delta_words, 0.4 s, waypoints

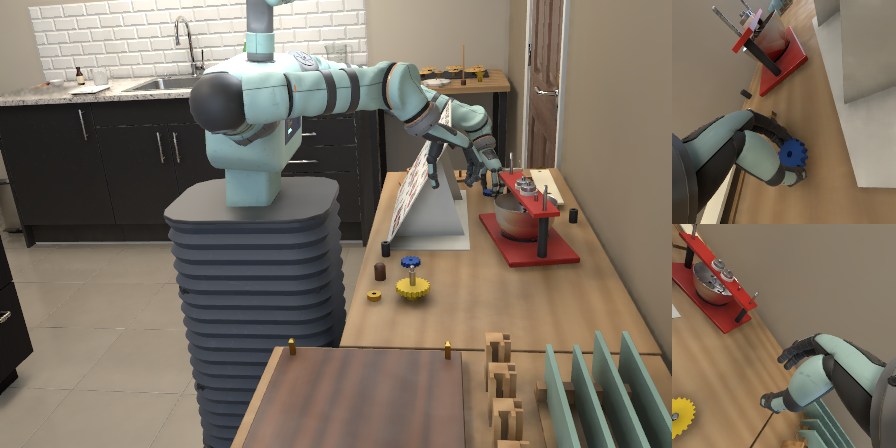R 180 352 1070, 0 100 0, 100 0 6, 46, tips 12 10 105, 20 68 106, 5 69 105. L 392 593 1692, 0 100 0, -38 0 93, 37, tips 13 -13 105, 20 -62 105, 6 -63 105. Base. Camera 605, -3 36 93, 100 7 0

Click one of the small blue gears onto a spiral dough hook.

R near 1 open 1t500500500i500500500m500499500 L right 1 up 13 close 19t500498500i500505500m500504500 B500500500
